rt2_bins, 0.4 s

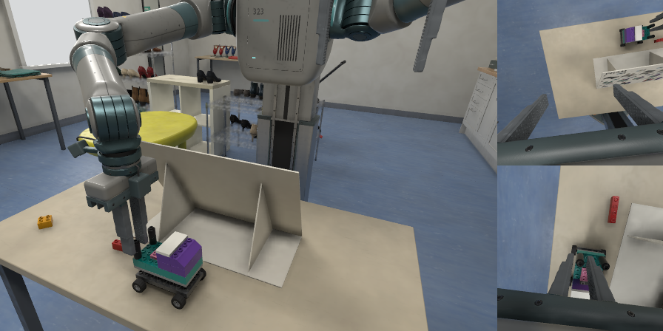R 705 -79 854, -1 0 -100, -100 -1 1, 26. L 551 286 1215, 0 0 -100, 0 -100 0, 128. Base. Camera 1050 301 1249, -84 -34 -42, -39 92 3

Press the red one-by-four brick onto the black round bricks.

0 139 105 159 131 128 130 188 128 128 128 128 128 128 0 128 128 128
